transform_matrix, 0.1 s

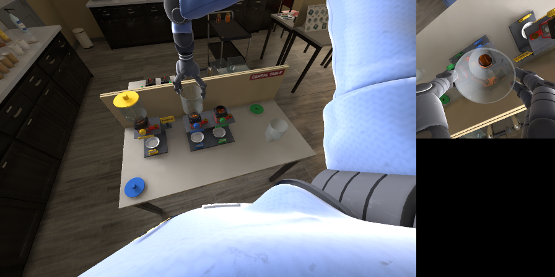R 755 -95 445, 2 -1 -100, 57 82 0, 115, tips 0 -72 177, 15 65 178, -15 66 178. Base. Head -15 56. Camera 128 -25 931, 54 -14 -83, -26 -97 0
matrix: -0.818 0.574 0.017 0.755 0.574 0.819 -0.007 -0.095 -0.018 0.004 -1.000 0.445; gripper: 0.115; thumb: 0.000 -0.072 0.177; index: 0.015 0.065 0.178; middle: -0.015 0.066 0.178
base: 0.000 0.000 0.000
head: -0.261 0.977

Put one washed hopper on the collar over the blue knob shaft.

matrix: -0.817 0.576 0.012 0.757 0.577 0.817 -0.002 -0.096 -0.011 0.005 -1.000 0.438; gripper: 0.100; thumb: 0.000 -0.048 0.178; index: 0.015 0.045 0.178; middle: -0.015 0.047 0.178
